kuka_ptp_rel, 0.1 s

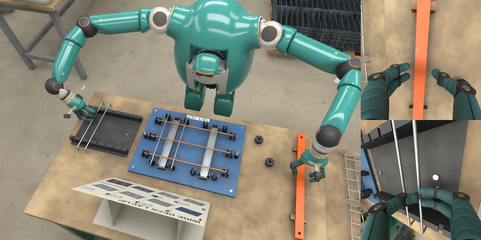R joints 57 88 -70 71 -46 73 -106, 419 -483 24, 0 50 -87, -1 -87 -50, 0, tips 0 -11 128, 12 6 130, -12 6 130. L joints 55 84 -50 91 -93 74 -70, 486 465 58, 16 0 -99, 0 -100 0, 44, tips 0 31 145, 12 -30 147, -12 -30 147. Torso joints 477. Base. Camera 1001 147 1045, -54 -18 -82, -26 96 -4

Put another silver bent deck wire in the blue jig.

R: GRIP(0.0)
R: SET_middle({middle_x 0.0, middle_y -1.0, middle_z -0.2})
L: GRIP(43.7)
